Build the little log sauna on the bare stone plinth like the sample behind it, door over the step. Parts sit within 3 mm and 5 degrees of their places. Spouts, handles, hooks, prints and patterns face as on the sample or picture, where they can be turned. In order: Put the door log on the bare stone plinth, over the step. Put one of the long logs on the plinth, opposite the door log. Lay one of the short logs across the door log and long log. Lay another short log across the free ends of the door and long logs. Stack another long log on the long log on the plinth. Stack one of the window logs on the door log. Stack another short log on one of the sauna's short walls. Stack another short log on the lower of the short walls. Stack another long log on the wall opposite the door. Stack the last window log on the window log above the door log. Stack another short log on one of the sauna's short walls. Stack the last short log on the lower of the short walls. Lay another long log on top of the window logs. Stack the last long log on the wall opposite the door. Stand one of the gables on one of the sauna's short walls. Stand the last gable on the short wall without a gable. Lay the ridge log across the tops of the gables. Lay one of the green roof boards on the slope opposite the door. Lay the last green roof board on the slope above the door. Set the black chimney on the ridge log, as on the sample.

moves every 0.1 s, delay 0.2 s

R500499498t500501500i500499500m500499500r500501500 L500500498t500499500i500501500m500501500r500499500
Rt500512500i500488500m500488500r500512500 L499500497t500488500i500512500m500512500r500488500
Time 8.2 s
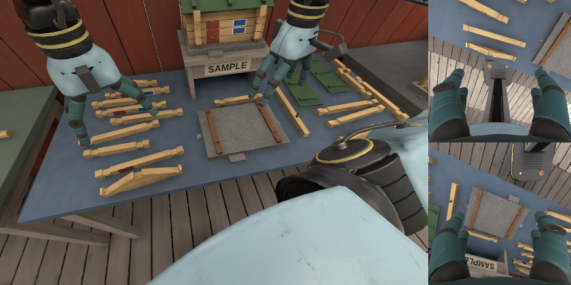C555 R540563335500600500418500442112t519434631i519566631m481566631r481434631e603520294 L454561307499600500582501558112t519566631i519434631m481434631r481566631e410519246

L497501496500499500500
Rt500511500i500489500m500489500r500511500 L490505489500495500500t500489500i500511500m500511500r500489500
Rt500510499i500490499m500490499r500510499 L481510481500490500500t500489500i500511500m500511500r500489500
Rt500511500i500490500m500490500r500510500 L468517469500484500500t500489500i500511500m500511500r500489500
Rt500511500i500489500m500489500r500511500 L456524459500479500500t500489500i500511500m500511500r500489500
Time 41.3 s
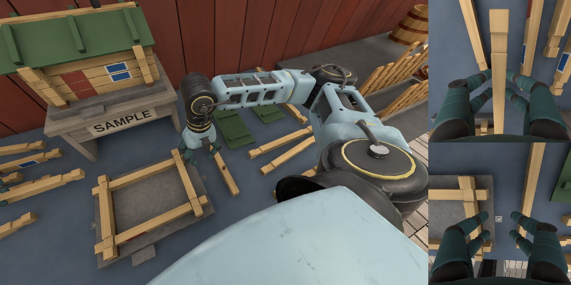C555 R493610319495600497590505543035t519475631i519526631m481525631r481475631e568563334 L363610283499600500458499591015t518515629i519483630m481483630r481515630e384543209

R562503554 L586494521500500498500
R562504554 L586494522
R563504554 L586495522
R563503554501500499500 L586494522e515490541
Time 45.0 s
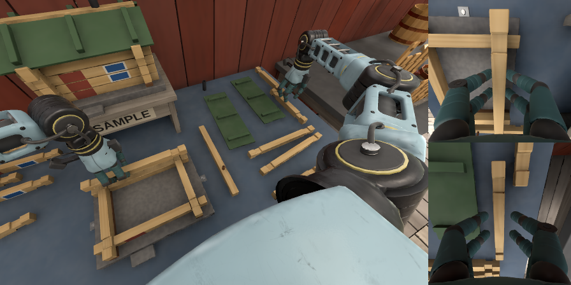C555 R583621400500600500590500543035t519475631i519526631m481525631r481475631e589558323 L434610302501600500457500590015t518515629i519483630m481483630r481515630e395537238

R499516498 L499510498
R499512498 L500508499
R500508498 L500507499
R500504498 L500505499
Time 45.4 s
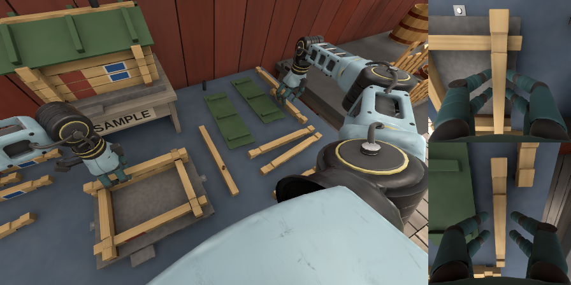C555 R583626400501600500591499542035t519475631i519526631m481525631r481475631e588558324 L433614302501600500458500591015t518515629i519483630m481483630r481515630e395538238

L500504498
hold
hold
R500500499t500506500i500494500m500495500r500506500 L500500499t500480490i500534480m500533480r500469482
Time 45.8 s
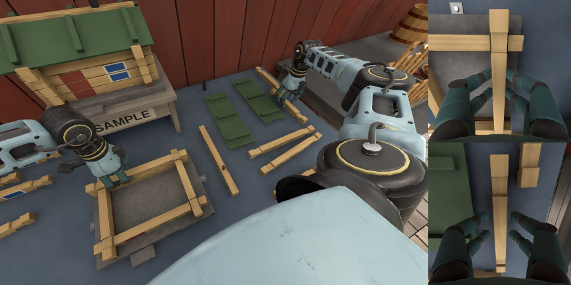C555 R582628399500600500591499542035t519475631i519526631m481525631r481475631e588559324 L433617302501600500458500591015t518515629i519483630m481483630r481515630e395539238

Rt500504499i500496499m500497499r500505498 Lt500493497i500513495m500513495r500488495
Rt500513496i500481494m500481494r500520493 L500499499t500501500i500499500m500499500r500501500
Rt500505500i500496500m500496500r500505500 Lt500503500i500497500m500497500r500503500
Ri500498501 Lt500504500i500495500m500495500r500504500
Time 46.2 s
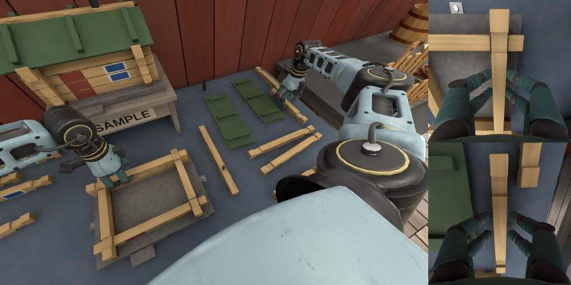C555 R583628400500600500591499542027t519479631i519522631m481522630r481479631e588559324 L433617302501600500458500591017t518516630i519483630m481483630r481516630e395539239

Rt500506498i500491497m500490497r500510497 Lt500508500i500493500m500493500r500508500
Rt500517492i500472486m500472486r500527486 Lt500507501r500508500
R499499498t500526485i500460473m500460474r500539473
R499493498m500461474 L499495498r500503501
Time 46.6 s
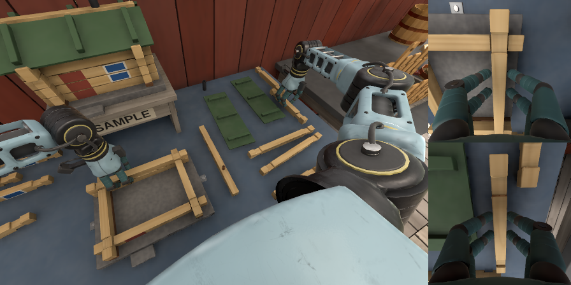C555 R583628400501600501591499542018t519483630i519517630m481518630r481484630e588559324 L433617302501600500458500591029t518522630i519477631m481477631r481521630e395539239

R499486497 L498489498
R496474494500499500500 L495478495
R490465490 L489470491500499500500
R479466480500498500500 L477473482500497500500
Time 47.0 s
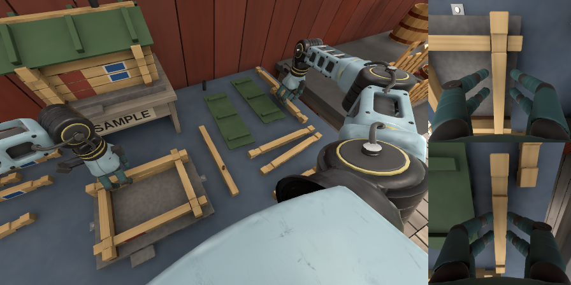C555 R582626399501600500591499542015t519485629i519516630m481516629r481485629e588558323 L433615302501600500458500591035t518525631i519474631m481474631r481526631e395539238

R467473469500497500500 L464482472500495500500
R455482457500495500500 L450494462500494500500e478498451
R445487448499494500500 L441502455500493500500e478501442
R440490443499493501500 L435506450500492500500
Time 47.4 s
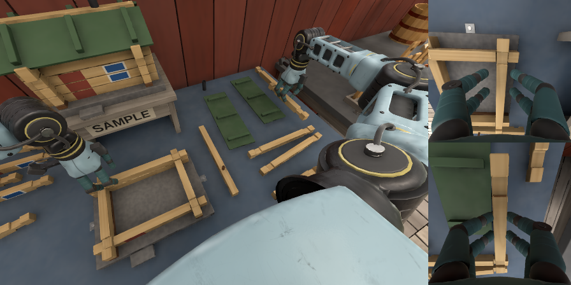C555 R575617393501600501590499544015t519485629i519516630m481516629r481485629e593554319 L425607296501600500455500589035t518525631i519474631m481474631r481526631e391536231

R438492440499493501500 L433507448499492500500
R437493440499493501500 L432508448499492501500
R437493440499493501500 L432508448499492501500
R436492440499494501500 L431508448499491501500
